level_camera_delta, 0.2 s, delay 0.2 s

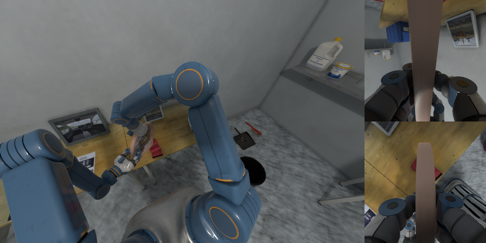R -218 533 384, 4 96 29, 88 10 -46, 0, tips 0 -12 116, 15 9 120, -15 10 120. L -260 627 314, 48 17 86, -87 0 49, 3, tips 0 16 115, 16 -9 119, -15 -11 119. Camera 837, 0 76 65, 100 0 0

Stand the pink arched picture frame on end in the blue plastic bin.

R500499500500500500501t500517487i500485491m500483490 L499500500500501500528t500511500i499484498m500485498
